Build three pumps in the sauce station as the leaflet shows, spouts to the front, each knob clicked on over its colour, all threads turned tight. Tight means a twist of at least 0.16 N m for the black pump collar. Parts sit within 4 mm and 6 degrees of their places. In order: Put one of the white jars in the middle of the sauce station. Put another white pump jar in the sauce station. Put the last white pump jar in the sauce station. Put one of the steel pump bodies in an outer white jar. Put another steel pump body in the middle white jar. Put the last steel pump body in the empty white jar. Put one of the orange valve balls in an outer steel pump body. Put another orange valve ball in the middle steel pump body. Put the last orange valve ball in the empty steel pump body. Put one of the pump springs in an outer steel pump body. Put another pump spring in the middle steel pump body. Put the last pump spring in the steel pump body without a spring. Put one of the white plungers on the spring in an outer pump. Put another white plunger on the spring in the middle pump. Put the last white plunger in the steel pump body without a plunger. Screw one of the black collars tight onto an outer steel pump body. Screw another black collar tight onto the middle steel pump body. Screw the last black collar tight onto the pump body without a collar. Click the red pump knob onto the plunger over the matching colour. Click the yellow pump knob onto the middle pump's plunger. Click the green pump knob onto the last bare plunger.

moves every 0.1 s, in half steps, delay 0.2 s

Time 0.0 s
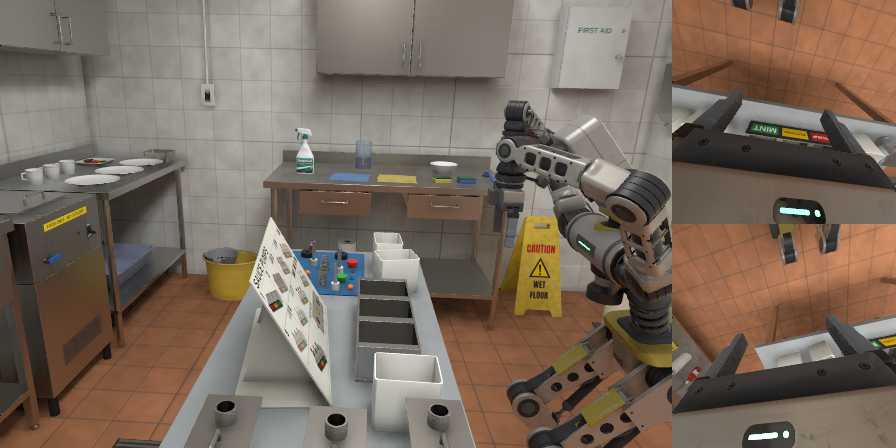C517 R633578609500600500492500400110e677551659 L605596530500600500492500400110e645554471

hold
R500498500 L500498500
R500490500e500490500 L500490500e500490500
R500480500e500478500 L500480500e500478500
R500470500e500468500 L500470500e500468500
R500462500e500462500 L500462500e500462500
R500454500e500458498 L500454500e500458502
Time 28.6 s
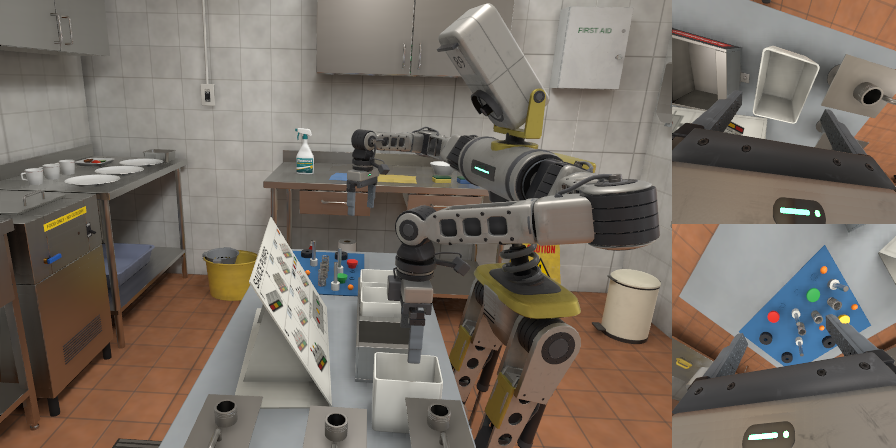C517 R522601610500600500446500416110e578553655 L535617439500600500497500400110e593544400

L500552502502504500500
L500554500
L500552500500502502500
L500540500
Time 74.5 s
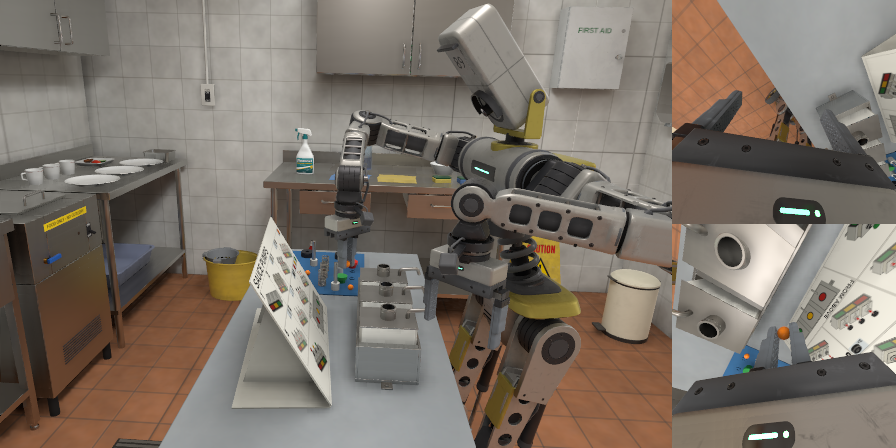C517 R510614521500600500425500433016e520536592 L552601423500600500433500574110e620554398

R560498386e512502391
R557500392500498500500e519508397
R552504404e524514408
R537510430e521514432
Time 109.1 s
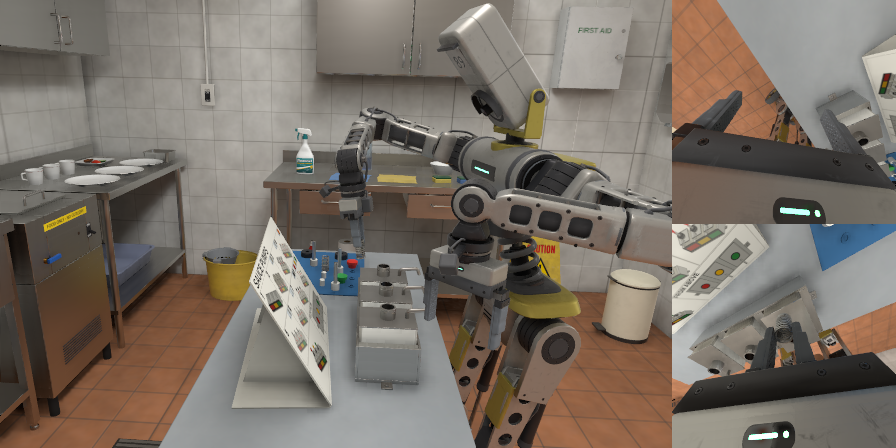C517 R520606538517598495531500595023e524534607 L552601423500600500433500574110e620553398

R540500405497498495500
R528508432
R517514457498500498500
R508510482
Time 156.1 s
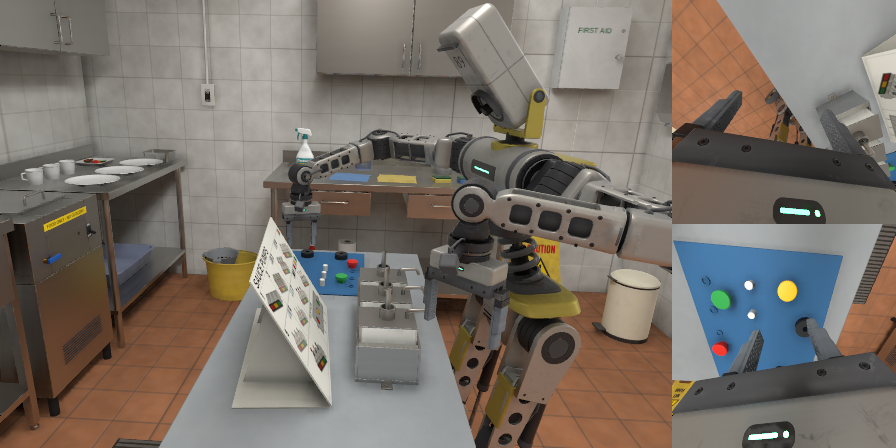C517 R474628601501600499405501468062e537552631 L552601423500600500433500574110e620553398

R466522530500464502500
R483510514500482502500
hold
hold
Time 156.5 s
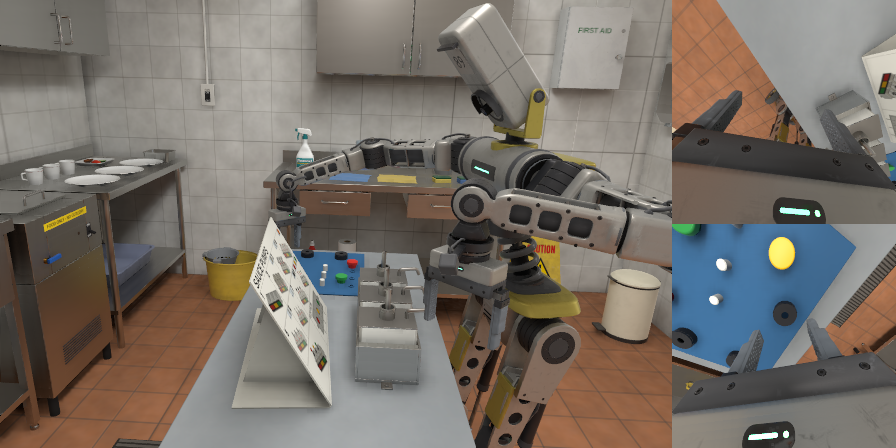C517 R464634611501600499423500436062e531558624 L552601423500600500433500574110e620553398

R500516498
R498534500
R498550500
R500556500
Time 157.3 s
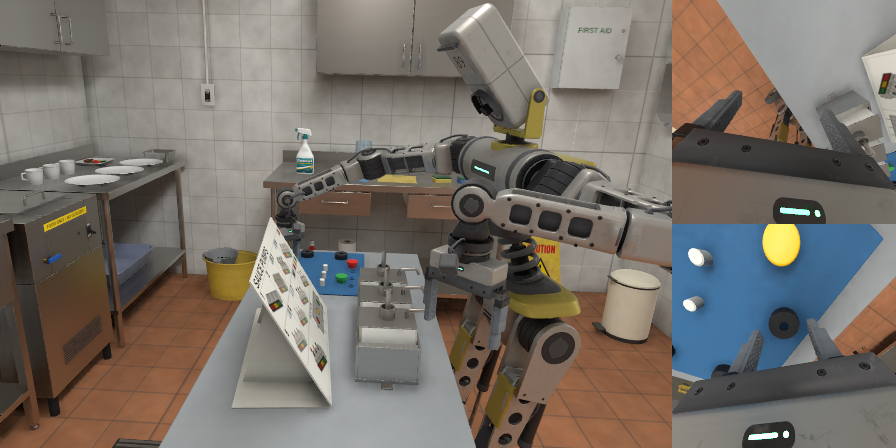C517 R463649611501600500423500436062e529565619 L552601423500600500433500574110e620553398

R500516500
hold
hold
hold
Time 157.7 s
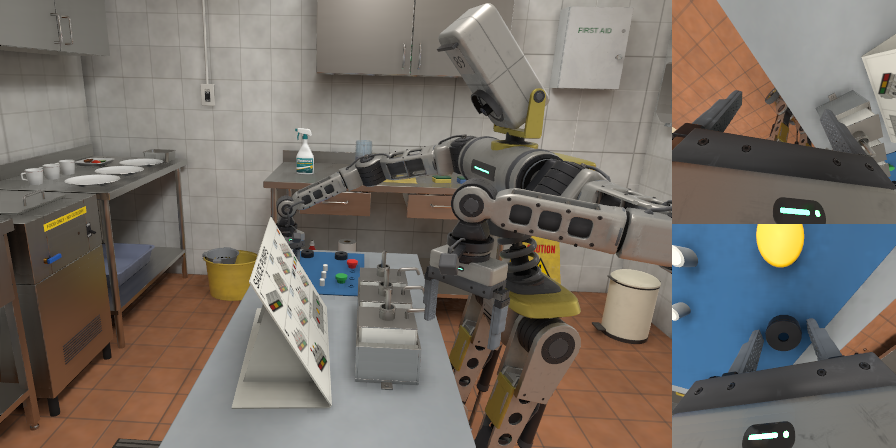C517 R463655611500600500423500436062e529570616 L552601423500600500433500574110e620553398

R498498502500500500478
hold
hold
hold
hold
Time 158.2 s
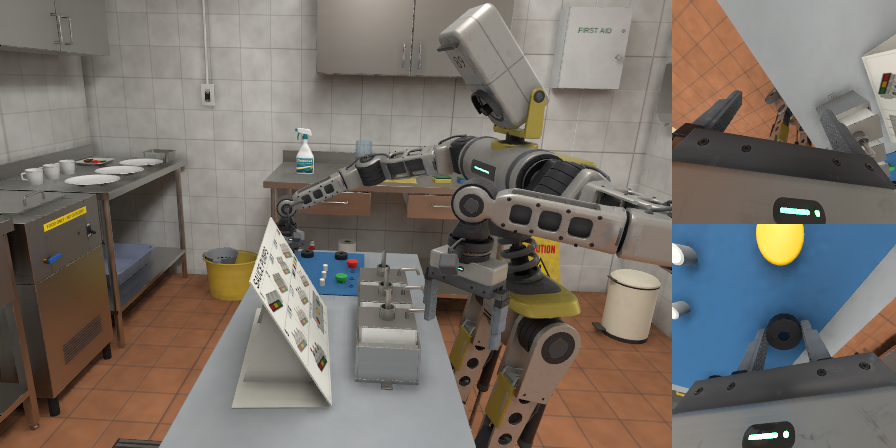C517 R463654611500600500423500436046e529570616 L552601423500600500433500574110e620553398

R500500500500500500492
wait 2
R502476498
R505450493500496500500
R516428472500480500500e513448540
R531418446500464500500e516440542
R542422423500452500500e516446533
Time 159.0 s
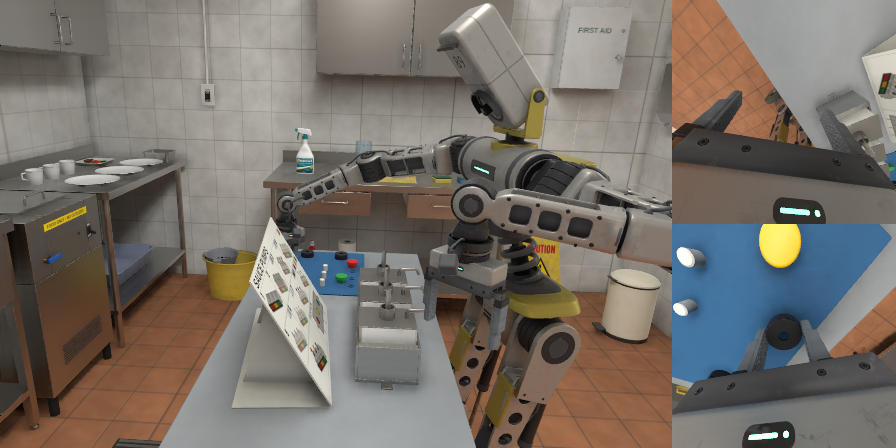C517 R463649610500600500424500435046e529566619 L552601423500600500433500574110e620553398

R549430409500442498500
R553438400500436498500
R554442397500436500500
R555448393500438500500
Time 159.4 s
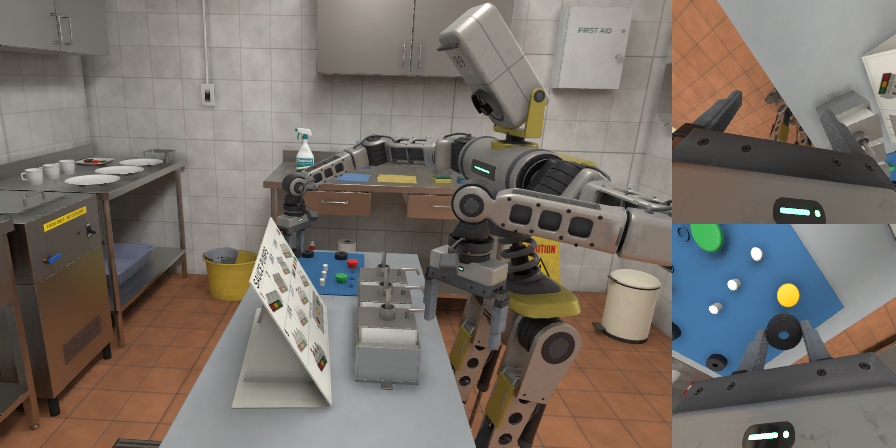C517 R472633595500600500451500413046e533555626 L552601423500600500433500574110e620553398

R557454392500442498500
R557460390500446498500
R556464389500448500500e474478457
R559468390500450500500e471476447
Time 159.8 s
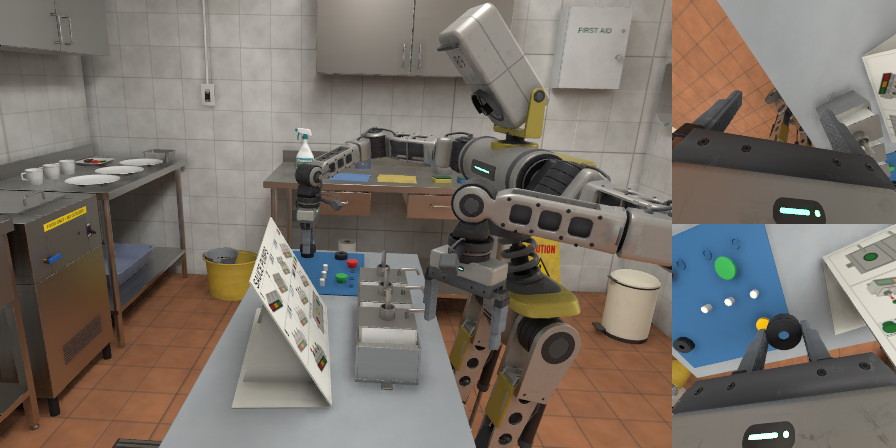C517 R484621572500600500495500400046e531550624 L552601423500600500433500574110e620553398

R561472390500452498500
R558474388500454498500
R558476388500458500500
R560480388500460500500
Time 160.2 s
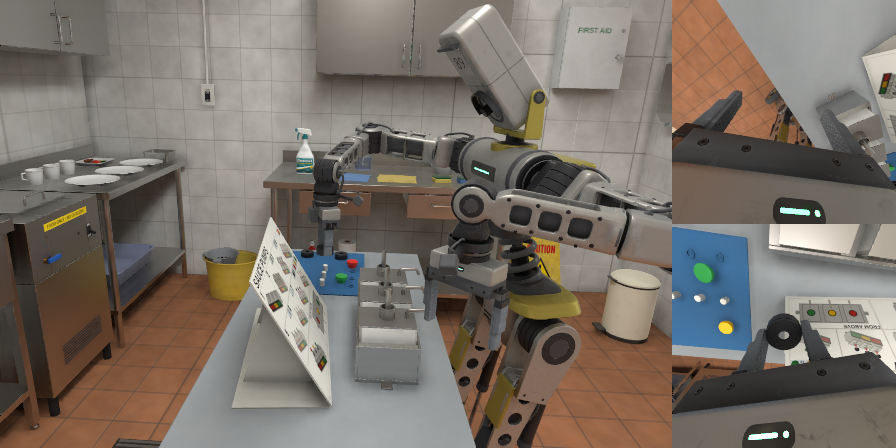C517 R496614548500600500533500406046e525546613 L552601423500600500433500574110e620554398

R560482388500460500500
R558482388500460498500e485488401
R560484386498460498500
R560482386498460500500
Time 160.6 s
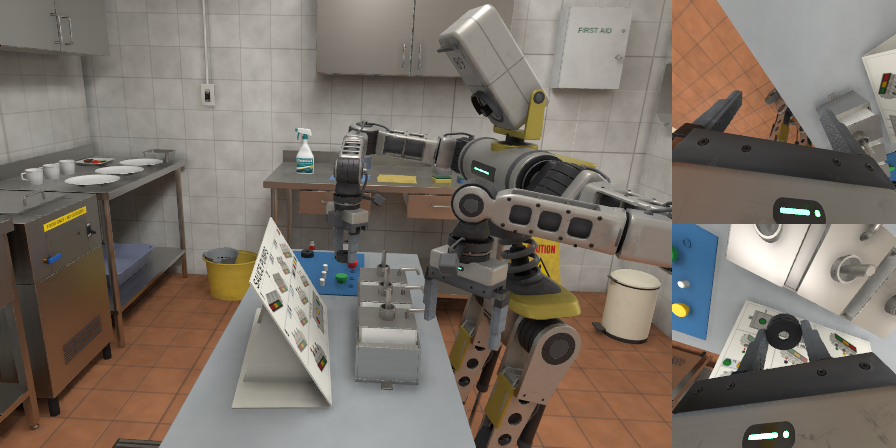C517 R509609523499600501561501420046e519544594 L552601423500600500433500574110e620554398

R559484390500462500500
R556486395500464500500
R550490406498468500500
R536500432498476500500
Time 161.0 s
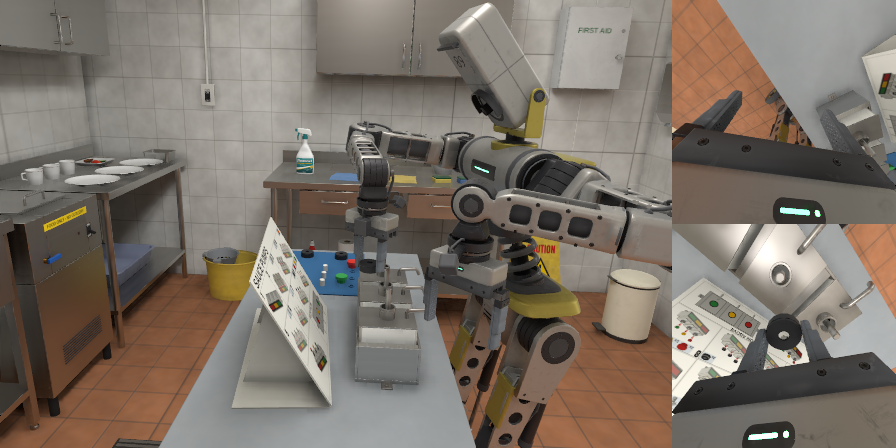C517 R522605499500600501582500442046e519542570 L552601423500600500433500574110e620553398

R521508458498484500500
R510508481
hold
hold
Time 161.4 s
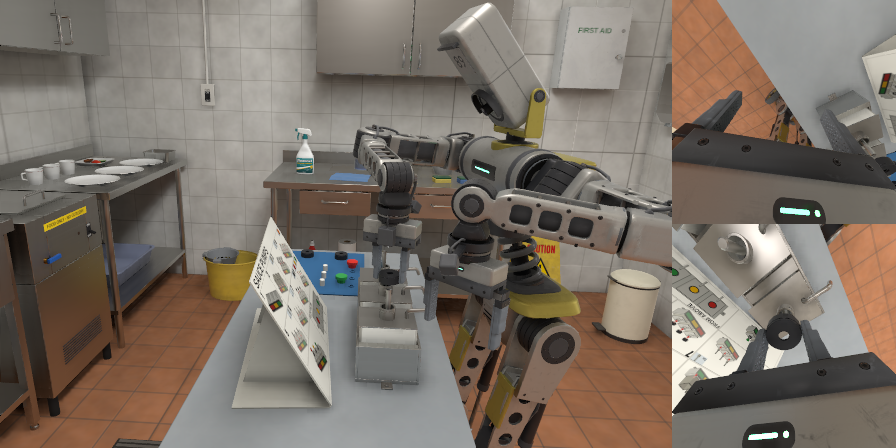C517 R531605483500600500591500459046e523543554 L552601423500600500433500574110e620553398

hold
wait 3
R496518501500498500500
R494534499502496500500
R494542499500494500500
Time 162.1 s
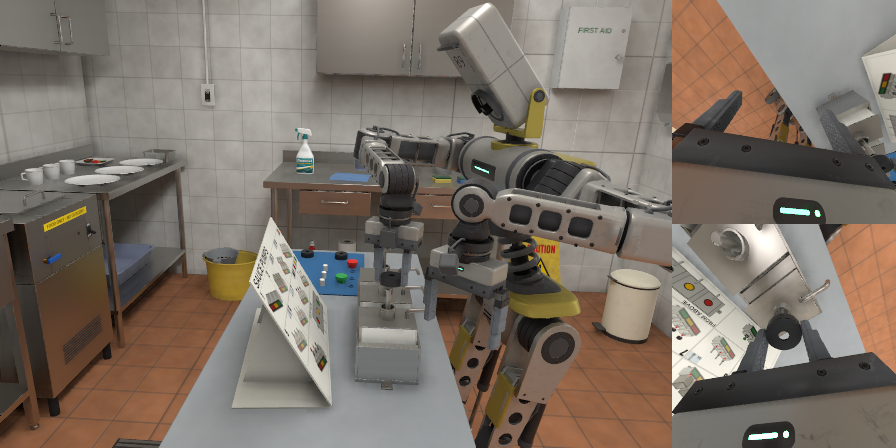C517 R531606482500600500591500459046e523544554 L552601423500600500433500574110e620553398

R498544500500492500500
R500540502500492500500
R500534500500502500500
R500524500500546500500
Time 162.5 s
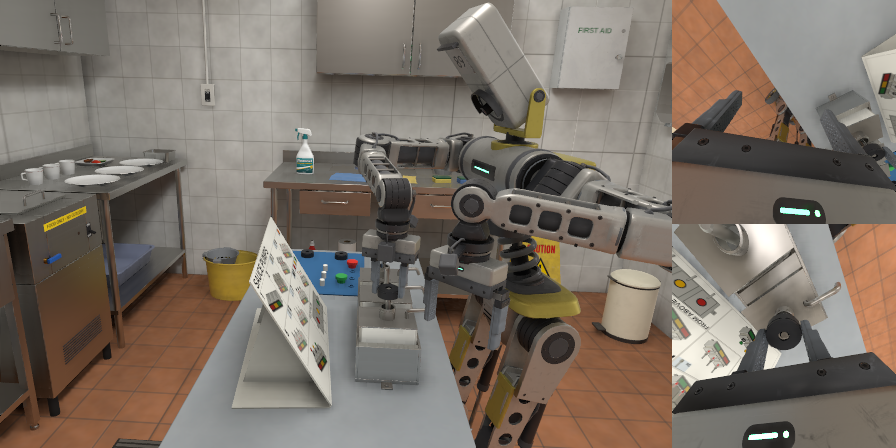C517 R530614482500600500593500463046e523548553 L552601423500600500433500574110e620553398

R500514500500592500500
R500508500500612500500
R500508500500616500500
R500504500500618500500e500494502
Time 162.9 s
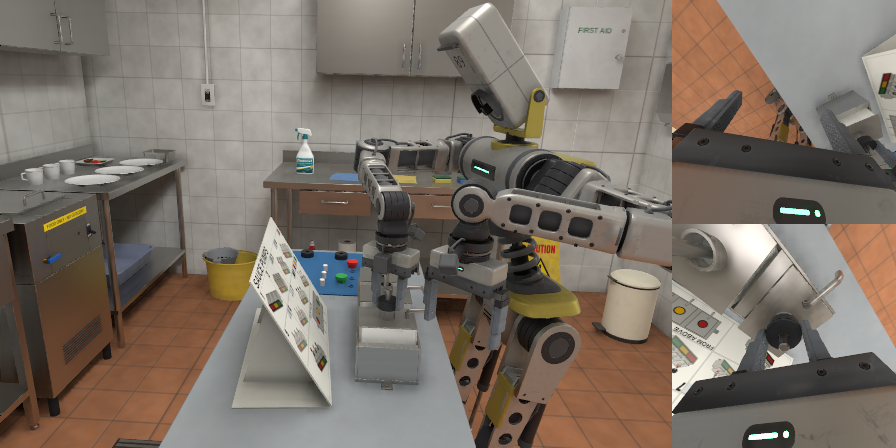C517 R530619482500600500576500435046e523551553 L552601423500600500433500574110e620553398

R500500500498618500500
R500500500500618500500
R500500500500618500500
R500500500498618500500
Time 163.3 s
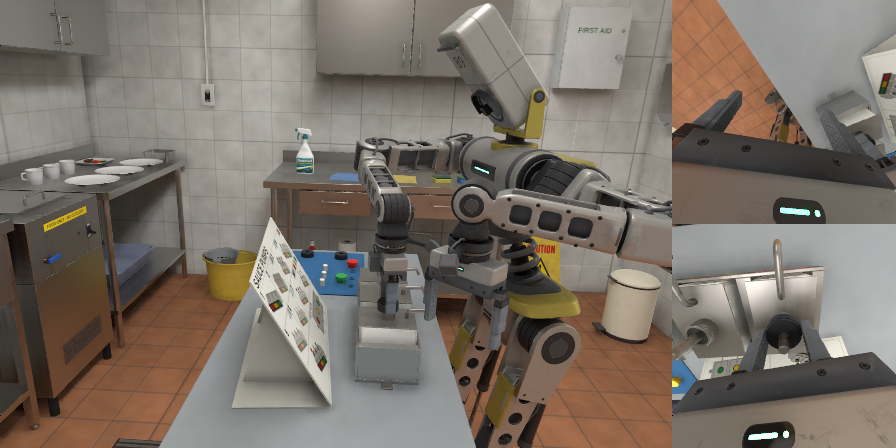C517 R530620483500600500498500400046e523550553 L552601423500600500433500574110e620553398

R500500500498618500500
R500500500498618500500e501490496
R500500500498620500500
R500500500498620500500
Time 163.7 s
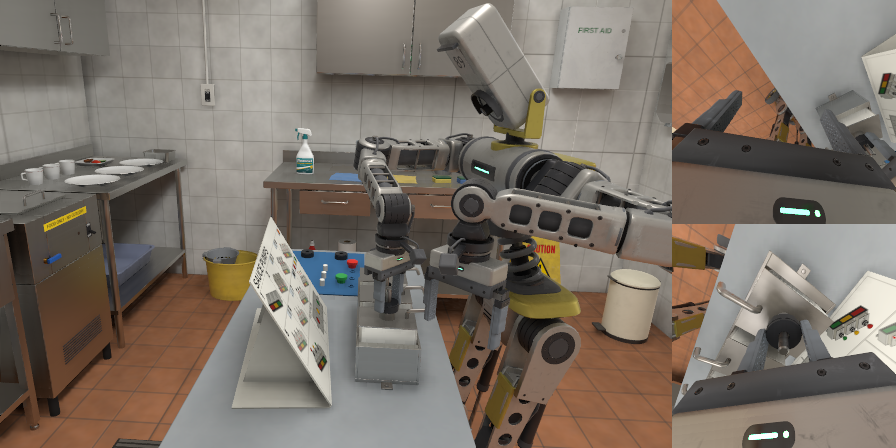C517 R530621483500600500421500438046e523549553 L552601423500600500433500574110e620553398

R500500500498618500500
R500500500498618500500
R500500500500618500500
R500500500500618500500e504486491
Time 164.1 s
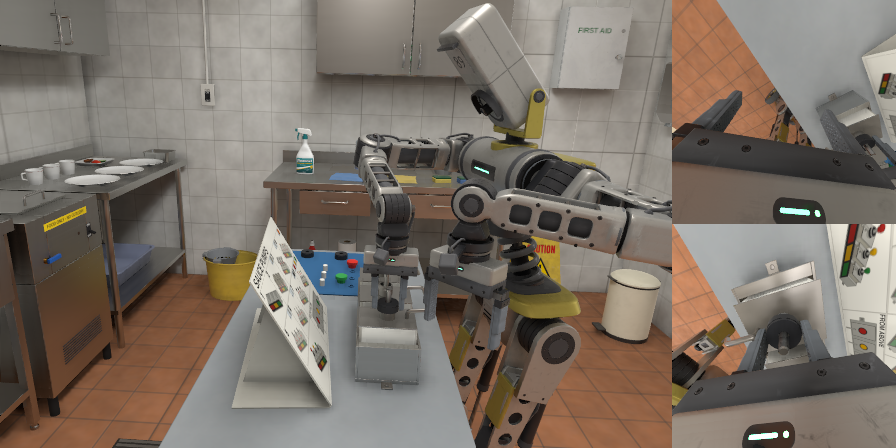C517 R530621483500600499403500523046e524548553 L552601423500600500433500574110e620553398

R500500500500618500500
R498500500500618500500
R498500500500618498500
R500500498498618498500
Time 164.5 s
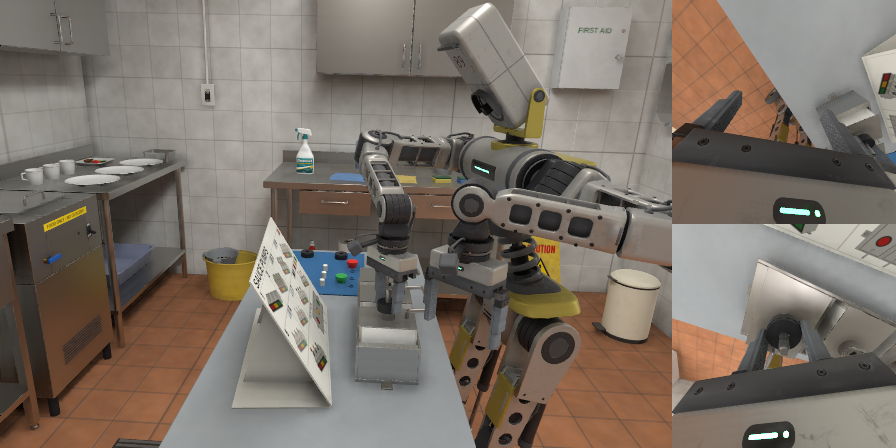C517 R530621483499600500456500590046e524545552 L552601423500600500433500574110e620553398

R500500500498618500500
R500500500500618500500
R500502500500610500500
R500500500498570500500
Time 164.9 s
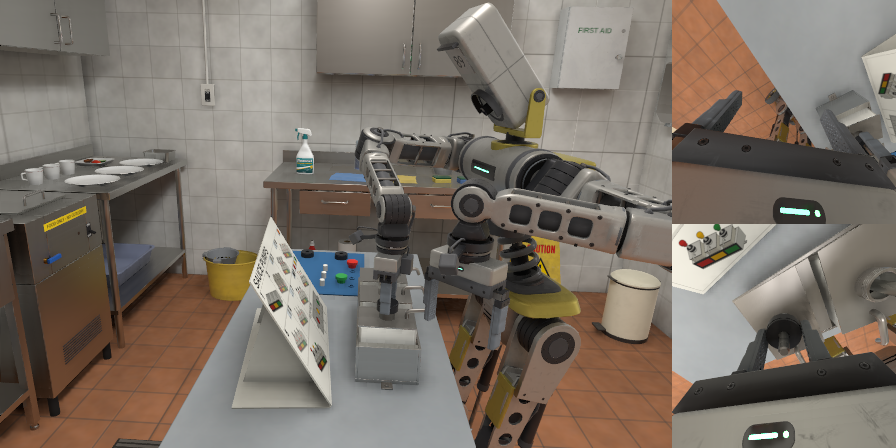C517 R530621483500600500542500591046e525543551 L552601423500600500433500574110e620553398

R500500500
hold
hold
R500500500500502500510
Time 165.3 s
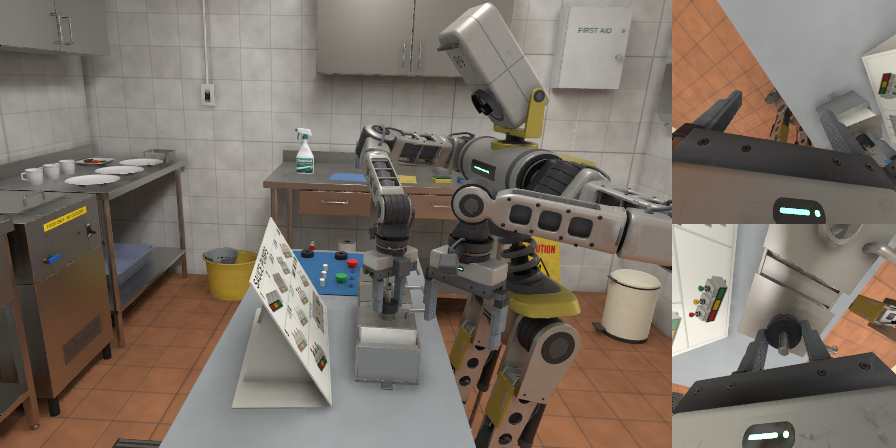C517 R530621482500600500582500557046e525542550 L552601423500600500433500574110e620553398

R500500500500502500507
hold
hold
R498500500500472500500
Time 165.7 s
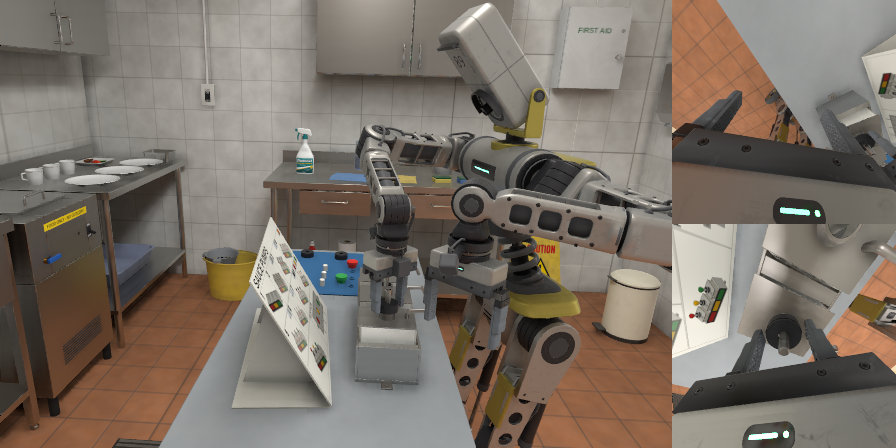C517 R530621482500600500583500556053e525542550 L552601423500600500433500574110e620553398

R500500500500426500500
R500500500500394500500
R500500500500382500500
R500500500500382500500
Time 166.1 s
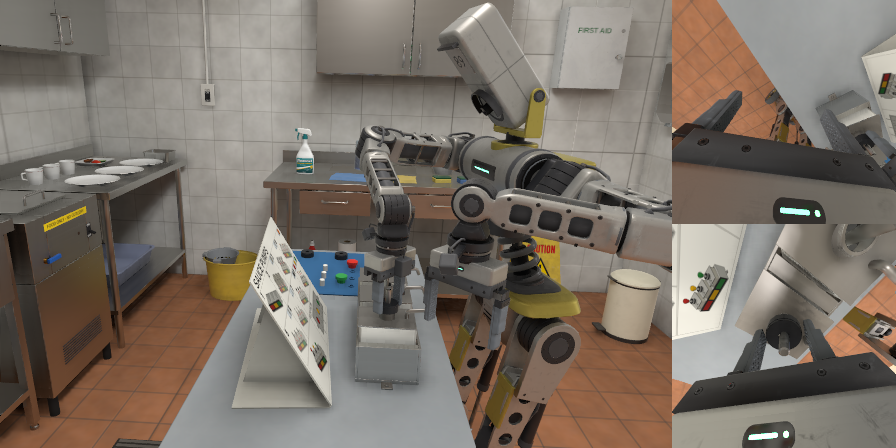C517 R530621483500600500566500575053e525543551 L552601423500600500433500574110e620553398

R500500500500382500500
R500500500500382500500
R500500500500382500500
R500500500500382500500
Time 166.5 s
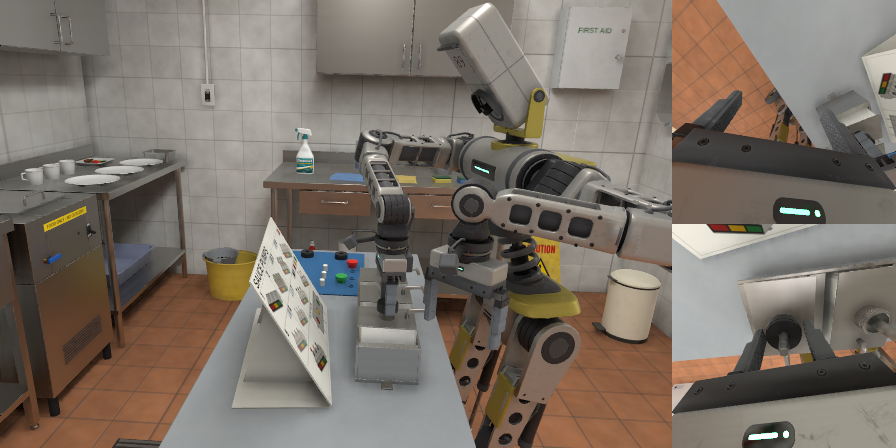C517 R530621483500600500483500599053e524545551 L552601423500600500433500574110e620553398

R500500500498382500500
R500500498498382500500
R500500500500382502500
R500500500500382502500
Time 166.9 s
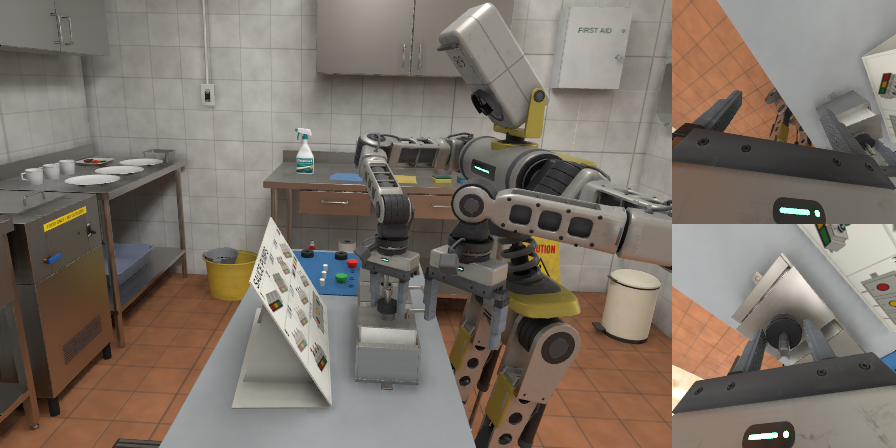C517 R530621483500600500413500549053e524548552 L552601423500600500433500574110e620553398

R500500500500382500500
R500500500500382500500
R500500500500382500500
R500500500500382500500
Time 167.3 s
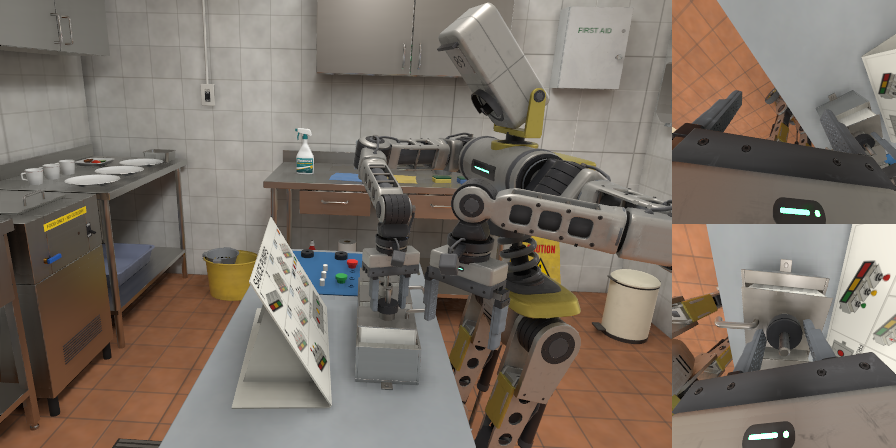C517 R530621482500600499407500463053e523549553 L552601423500600500433500574110e620553398

R500500500500382500500
R500500500500382502500
R500500500500382502500
R500500500502382500500
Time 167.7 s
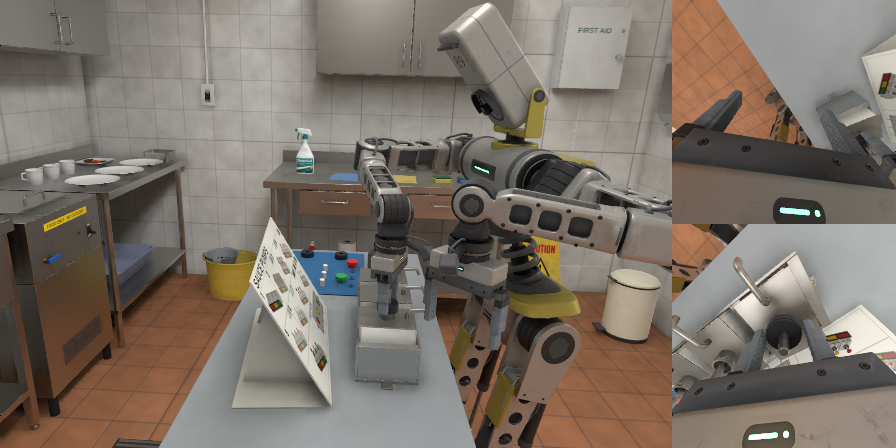C517 R530621482500600499470500405053e523551553 L552601423500600500433500574110e620553398

R500500500502382500500
R500500500500408500487
R500500500500456500500
hold
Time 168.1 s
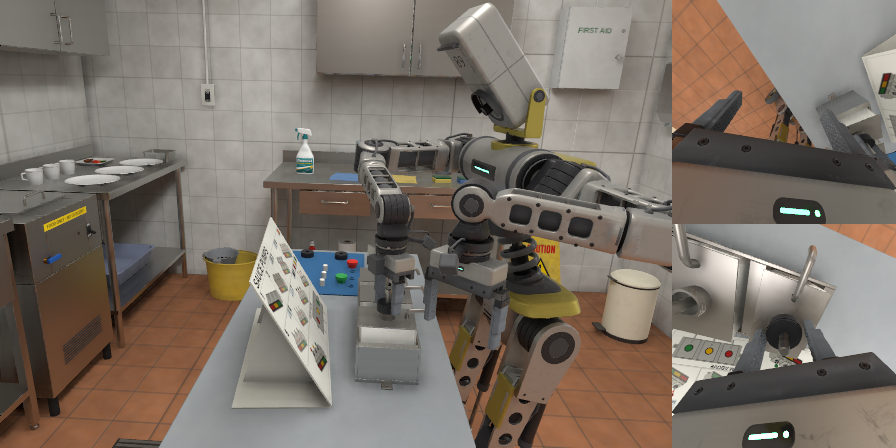C517 R530621482500600500555500417053e523551553 L552601423500600500433500574110e620553398

hold
R500500500500526500494
R500500500500574500500
R500500500500606500500e502488498
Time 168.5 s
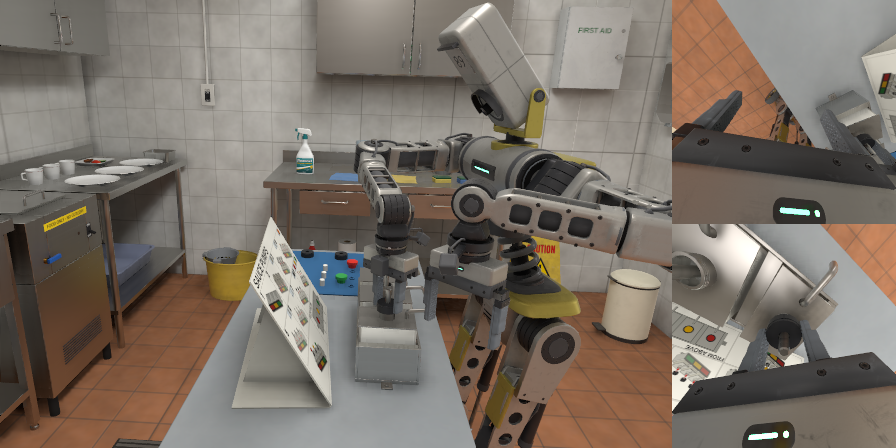C517 R530621482500600500570500429044e523552553 L552601423500600500433500574110e620553398

R500500500500616500500
R502500500500618500500
R502500500500618500500
R502500500500618500500
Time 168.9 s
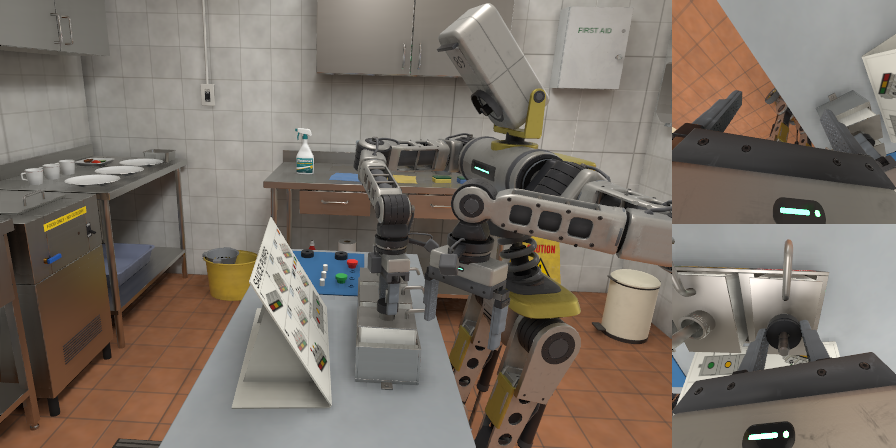C517 R530621482500600500509500400044e523550553 L552601423500600500433500574110e620553398

R502500500500618500500
R502500500500618500500
R502500500500618500500
R502500500498620500500
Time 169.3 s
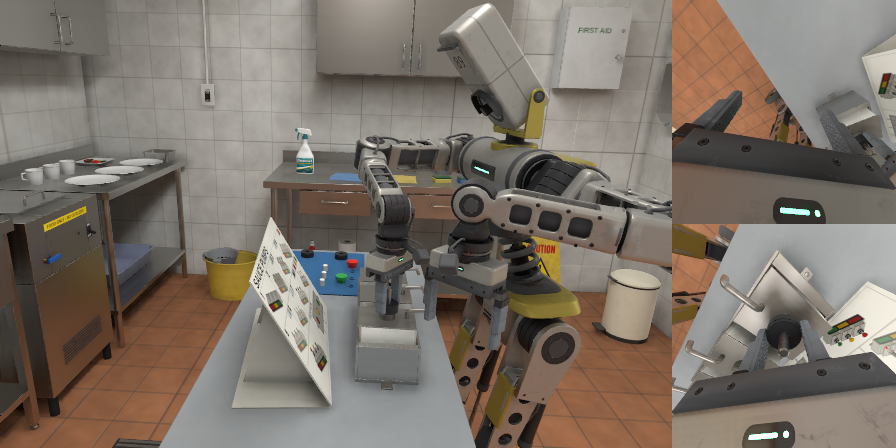C517 R530621482500600500428500430044e524549552 L552601423500600500433500574110e620553398

R502500500498620500500
R500500500500618500500
R500500500500618500500
R500500500500618500500
